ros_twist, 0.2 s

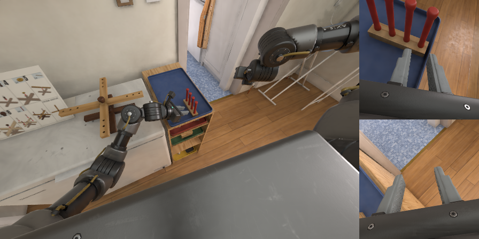R 512 -487 1080, 64 -37 -67, -50 -86 0, 46. L 494 -178 948, 24 -78 -57, -96 -29 -1, 25. Base. Head -19 57. Camera 117 -23 1484, 52 -18 -84, -32 -95 0

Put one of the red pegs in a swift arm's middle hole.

right_twist: {linear: {x: 0.001, y: -0.002, z: -0.001}, angular: {x: 0.00, y: 0.00, z: 0.00}}
right_gripper: {position: 0.046}
left_twist: {linear: {x: 0.018, y: -0.113, z: -0.051}, angular: {x: 0.07, y: 0.06, z: -0.05}}
left_gripper: {position: 0.025}
cmd_vel: {linear: {x: 0.000, y: 0.000}, angular: {z: 0.00}}
head: {pan: 0.00, tilt: 0.00}
